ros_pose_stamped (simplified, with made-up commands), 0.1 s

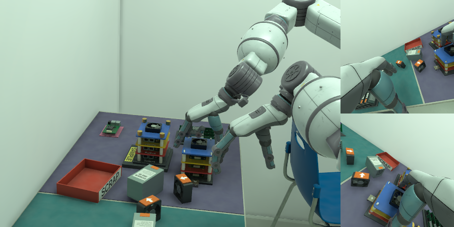R 693 -326 99, 1 0 -100, 96 -27 1, 86, tips 22 -14 151, 22 130 153, 8 55 93. L 641 -50 179, 0 0 -100, -100 0 0, 119, tips 22 14 152, 30 -130 154, 6 -130 154. Camera 1000 915 695, -15 -92 -36, -99 15 5
right_pose: {position: {x: 0.6928, y: -0.3257, z: 0.0994}, orientation: {x: 0.795, y: 0.606, z: 0.005, w: 0.002}}
right_gripper: {position: 0.0859}
right_thumb: {thumb_x: 0.0219, thumb_y: -0.0142, thumb_z: 0.1514}
right_index: {index_x: 0.0219, index_y: 0.1296, index_z: 0.1527}
right_middle: {middle_x: 0.0082, middle_y: 0.0547, middle_z: 0.0926}
left_pose: {position: {x: 0.6407, y: -0.0496, z: 0.1792}, orientation: {x: -0.707, y: 0.707, z: 0.000, w: 0.000}}
left_gripper: {position: 0.1190}
left_thumb: {thumb_x: 0.0215, thumb_y: 0.0136, thumb_z: 0.1519}
left_index: {index_x: 0.0299, index_y: -0.1297, index_z: 0.1536}
left_middle: {middle_x: 0.0058, middle_y: -0.1302, middle_z: 0.1545}

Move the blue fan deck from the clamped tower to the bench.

right_pose: {position: {x: 0.6928, y: -0.3257, z: 0.0949}, orientation: {x: 0.795, y: 0.606, z: 0.005, w: 0.002}}
right_gripper: {position: 0.0857}
right_thumb: {thumb_x: 0.0219, thumb_y: -0.0136, thumb_z: 0.1518}
right_index: {index_x: 0.0220, index_y: 0.1291, index_z: 0.1530}
right_middle: {middle_x: 0.0080, middle_y: 0.0550, middle_z: 0.0919}
left_pose: {position: {x: 0.6406, y: -0.0496, z: 0.1792}, orientation: {x: -0.707, y: 0.707, z: 0.000, w: 0.000}}
